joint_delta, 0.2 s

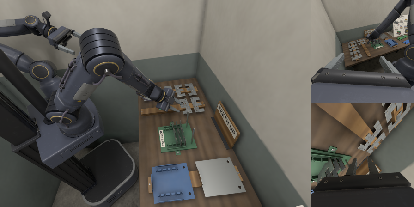R joints 37 34 20 118 48 -39 -7, 503 -408 947, 58 -39 -71, 82 25 52, 32. L joints -14 -39 7 140 39 37 109, 263 61 1241, 53 -73 -43, -84 -53 -14, 110. Torso joints 582. Base. Camera 95 -754 1508, 42 57 -70, 75 -66 -8

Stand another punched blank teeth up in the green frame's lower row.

R423512414435605581162500 L499501499501501499498500 B500500500
